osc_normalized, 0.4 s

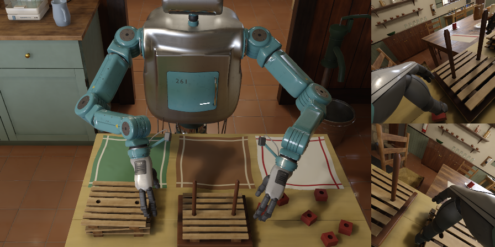R 655 -118 899, 2 23 -97, 100 -7 1, 92, tips 15 -8 124, 20 97 127, 4 101 125. L 650 194 872, -6 -37 -93, -99 15 1, 72, tips 15 -5 125, 21 -92 126, 4 -92 126. Base. Camera 1398 -28 1779, -78 0 -62, 0 100 0

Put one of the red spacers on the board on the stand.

[-0.053, -0.456, 0.032, 0.018, 0.009, -0.001, -0.93, 0.000, 0.000, 0.000, 0.000, 0.000, 0.000, 0.000, 0.000, 0.000, -0.099, 0.084, -0.028, -0.151, 0.037, -0.237, -0.29, 0.001, -0.007, 0.001, -0.001, 0.036, 0.000, 0.000, 0.037, 0.001, 0.000, 0.000, 0.000]
